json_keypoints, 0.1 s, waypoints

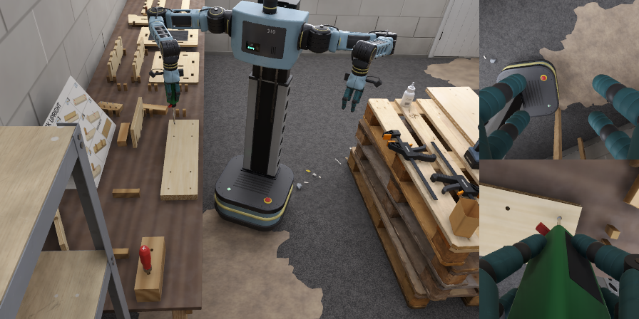R 389 -313 184, 1 0 -100, -80 -59 0, 18, tips 19 -17 130, 19 17 130, -19 17 130, -19 -18 130. L 288 436 280, 0 0 -100, 99 -14 0, 54, tips 19 35 131, 19 -35 131, -19 -35 131, -19 35 131. Base. Camera 1722 444 1105, -73 -23 -65, -34 94 5
{"right": {"points": [388.4, -312.8, 303.6, 404.5, -301.7, 183.7, 373.7, -324.5, 183.6], "thumb": [18.8, -17.3, 130.2], "index": [18.6, 17.2, 130.2], "middle": [-18.6, 17.4, 130.3], "ring": [-18.6, -17.6, 130.3]}, "left": {"points": [287.5, 436.1, 399.9, 324.6, 430.6, 280.0, 251.0, 441.0, 279.8], "thumb": [18.6, 35.4, 131.4], "index": [18.6, -35.1, 131.3], "middle": [-18.6, -35.1, 131.4], "ring": [-18.6, 35.4, 131.3]}, "base": [0.0, 0.0, 0.000]}

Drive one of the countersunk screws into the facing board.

{"right": {"points": [388.5, -313.2, 297.4, 397.9, -306.2, 177.3, 378.6, -320.4, 177.4], "thumb": [17.9, 8.3, 117.7], "index": [20.6, -21.3, 105.2], "middle": [-16.6, -21.6, 104.8], "ring": [-16.6, 21.4, 104.8]}, "left": {"points": [287.5, 434.4, 400.3, 325.3, 430.1, 280.5, 251.4, 440.5, 280.1], "thumb": [18.6, 35.5, 131.7], "index": [18.6, -35.4, 131.3], "middle": [-18.6, -35.8, 131.6], "ring": [-18.6, 35.7, 131.3]}, "base": [-0.2, -0.3, 0.000]}
